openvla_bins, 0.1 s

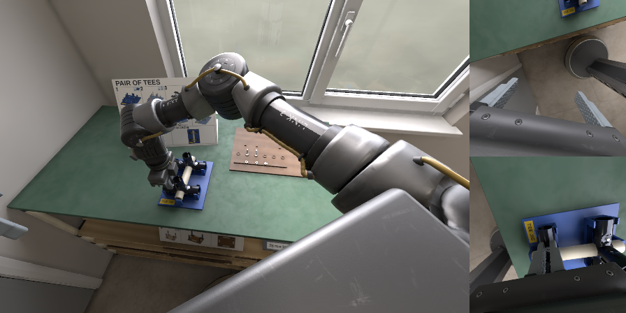R -232 99 668, 0 64 77, 5 -77 63, 10. L -420 100 335, 0 63 78, 82 44 -36, 110. Base. Camera 656, 0 -63 -77

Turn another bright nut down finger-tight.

128 127 129 128 152 157 34 128 128 128 128 128 128 255 128 128 128
